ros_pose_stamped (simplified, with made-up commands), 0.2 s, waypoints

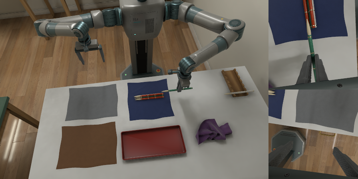R 363 -376 1073, 0 0 -100, 0 -100 0, 128. L 588 174 945, 0 0 -100, -100 1 0, 11. Base. Camera 1136 -133 1934, -51 1 -86, 11 99 -6
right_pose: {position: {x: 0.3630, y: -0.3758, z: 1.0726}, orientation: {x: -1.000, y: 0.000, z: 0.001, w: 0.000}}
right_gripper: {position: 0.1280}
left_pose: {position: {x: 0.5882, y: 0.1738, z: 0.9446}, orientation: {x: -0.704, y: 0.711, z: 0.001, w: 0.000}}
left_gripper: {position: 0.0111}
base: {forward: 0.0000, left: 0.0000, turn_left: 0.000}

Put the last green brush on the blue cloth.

right_pose: {position: {x: 0.3629, y: -0.3758, z: 1.0724}, orientation: {x: -1.000, y: 0.000, z: 0.001, w: 0.000}}
left_pose: {position: {x: 0.5863, y: 0.1143, z: 0.9418}, orientation: {x: -0.701, y: 0.713, z: 0.001, w: 0.000}}
left_gripper: {position: 0.0082}
base: {forward: 0.0000, left: -0.0001, turn_left: 0.000}
